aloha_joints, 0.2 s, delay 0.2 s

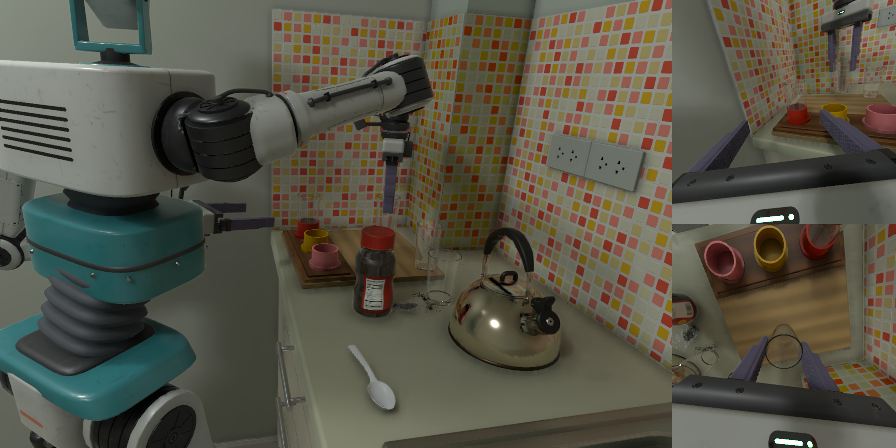R joints 108 30 -116 61 -69 83 -85, 594 -268 143, 0 0 -100, 93 37 0, 57. L joints -6 26 -49 131 134 42 55, 436 26 99, 92 -36 -12, -37 -93 -1, 128. Torso joints 386. Base. Camera -403 -654 437, 84 45 -32, 48 -87 5
[-0.102, 0.452, -0.863, 2.282, 2.331, 0.739, 0.967, 1.00, 1.887, 0.529, -2.026, 1.069, -1.196, 1.454, -1.490, 0.45, 0.386, 0.000, 0.000, 0.000]

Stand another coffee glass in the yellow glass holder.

[-0.103, 0.452, -0.863, 2.282, 2.330, 0.738, 0.968, 1.00, 1.992, 0.537, -2.003, 1.354, -1.175, 1.458, -1.231, 0.41, 0.386, 0.000, 0.000, 0.000]
